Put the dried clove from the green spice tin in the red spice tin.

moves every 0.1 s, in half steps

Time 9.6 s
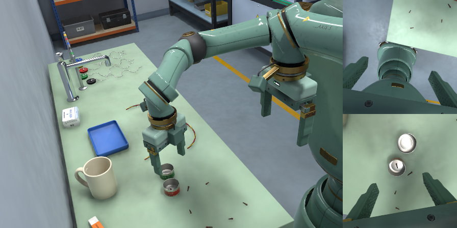C534 R486647410500600500567500574080e509596478 L551611388500600499463501593110e579547322

hold
hold
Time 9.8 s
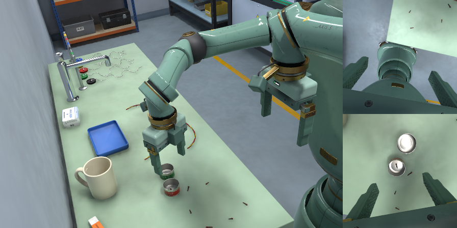C534 R486647410500600500567500574080e509596478 L551611388500600499463501593110e579547322

hold
hold
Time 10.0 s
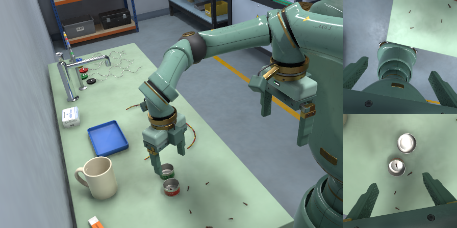C534 R486647410500600500567500574080e509596478 L551611388500600499463501593110e579547322

hold
hold
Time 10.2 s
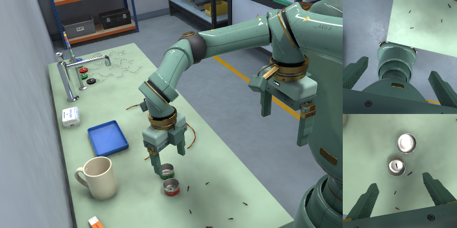C534 R486647410500600500567500574080e509596478 L551611388500600499463501593110e579547322

done
